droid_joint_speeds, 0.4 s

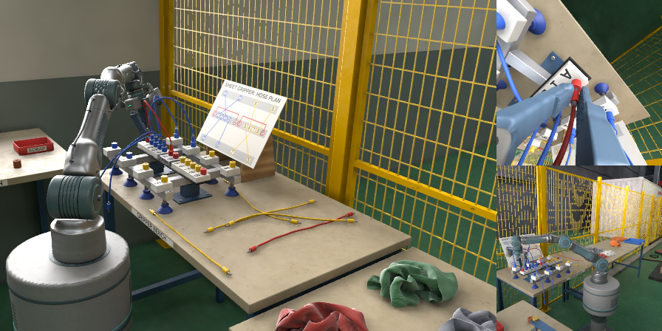R joints -63 51 43 -17 91 114, 415 591 1006, 22 -20 -95, 77 64 4, 11. Torso joints 83. Base. Camera -146 -1365 1599, 44 83 -34, 89 -46 4

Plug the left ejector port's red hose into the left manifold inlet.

[0.00, 0.00, 0.05, 0.00, -0.05, 0.02, 1.00, 0.000, 0.000, 0.000, 0.000]
